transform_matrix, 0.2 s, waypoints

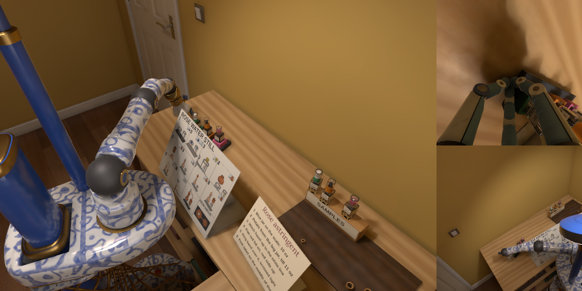R 398 554 18, 31 -12 -94, 49 -83 27, 0, tips 0 -7 148, 7 4 148, -6 4 148. Base. Camera 217 -645 978, 19 71 -68, 96 -29 -4
matrix: 0.812 0.495 0.309 0.398 0.550 -0.826 -0.124 0.554 0.194 0.271 -0.943 0.018; gripper: 0.000; thumb: 0.000 -0.007 0.148; index: 0.007 0.004 0.148; middle: -0.006 0.004 0.148
base: 0.000 0.000 0.000

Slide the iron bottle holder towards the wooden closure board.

matrix: 0.813 0.494 0.309 0.401 0.550 -0.826 -0.125 0.548 0.193 0.272 -0.943 0.018; thumb: 0.000 -0.001 0.145; index: 0.003 0.001 0.144; middle: 0.001 0.000 0.144
